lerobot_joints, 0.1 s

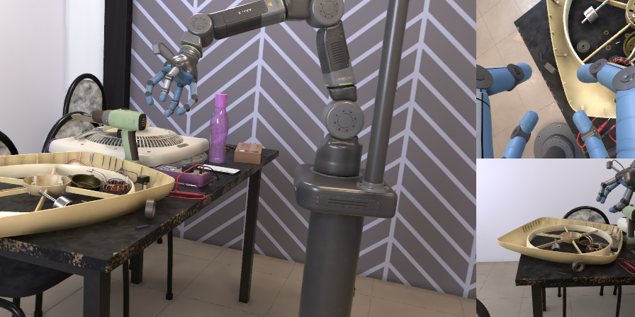R joints 1 11 15 100 -147 -52 -91, 521 226 282, 24 53 -81, 1 -84 -55, 70, tips 0 -44 146, 41 0 146, 0 41 146, -41 0 146. Camera 251 1502 426, 5 -98 -21, -99 -7 8
{"j1.pos": 1.2, "j2.pos": 10.7, "j3.pos": 14.5, "j4.pos": 99.8, "j5.pos": -147.0, "j6.pos": -51.6, "j7.pos": -90.7, "grip.pos": 46, "thumb_x.pos": 0.0, "thumb_y.pos": -44.4, "thumb_z.pos": 146.3, "index_x.pos": 41.3, "index_y.pos": 0.0, "index_z.pos": 146.2, "middle_x.pos": 0.0, "middle_y.pos": 41.2, "middle_z.pos": 146.2, "ring_x.pos": -41.2, "ring_y.pos": 0.0, "ring_z.pos": 146.2}

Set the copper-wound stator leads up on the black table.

{"j1.pos": -6.2, "j2.pos": 21.0, "j3.pos": 9.7, "j4.pos": 89.0, "j5.pos": -162.5, "j6.pos": -51.6, "j7.pos": -72.0, "grip.pos": 50, "thumb_x.pos": 0.0, "thumb_y.pos": -45.3, "thumb_z.pos": 146.6, "index_x.pos": 45.9, "index_y.pos": 0.0, "index_z.pos": 146.6, "middle_x.pos": 0.0, "middle_y.pos": 45.9, "middle_z.pos": 146.6, "ring_x.pos": -45.9, "ring_y.pos": 0.0, "ring_z.pos": 146.6}
